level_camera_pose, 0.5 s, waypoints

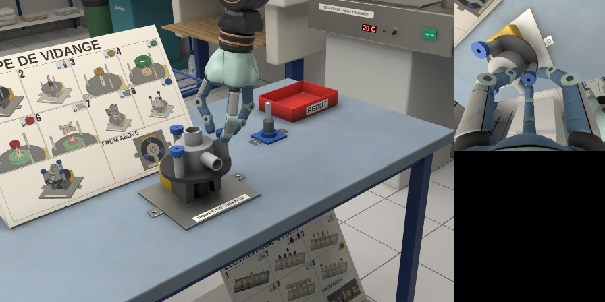R -27 385 873, -19 98 -4, 92 16 -36, 31, tips 0 -24 147, 20 11 146, -20 11 147. Base. Camera 514, -2 44 90, 100 5 0
R493596468481598496592516464031t500500500i500500500m500500500 B500500500

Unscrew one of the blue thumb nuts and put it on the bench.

R493596468482598496594516470019t500503499i494497500m507497499 B499500500
